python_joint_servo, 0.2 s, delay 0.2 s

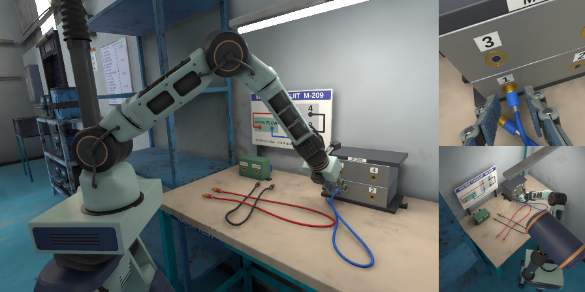R joints -2 52 22 93 -89 -9 -127, 676 308 60, 47 53 -70, 75 -66 0, 36. Torso joints 394. Camera 382 -559 426, -12 97 -22, 99 11 -6
arm.servo_j([-0.034, 0.913, 0.377, 1.616, -1.552, -0.163, -2.211])
arm.gripper.move(0.036)
torso.move(0.394)

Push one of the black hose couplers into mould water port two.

arm.servo_j([-0.026, 0.893, 0.378, 1.637, -1.549, -0.167, -2.213])
